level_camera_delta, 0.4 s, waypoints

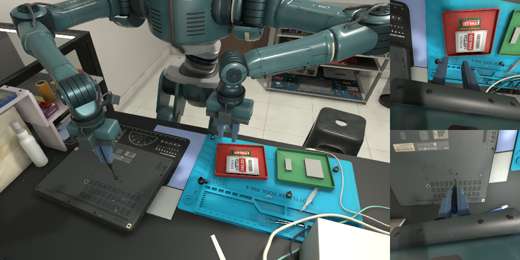R -249 478 431, 1 100 1, 98 -1 -21, 10. L 76 474 500, 1 100 1, 92 0 -38, 28. Base. Camera 625, -2 67 74, 100 3 0

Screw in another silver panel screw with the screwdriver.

R503501499499425499490 L500500500 B500500500
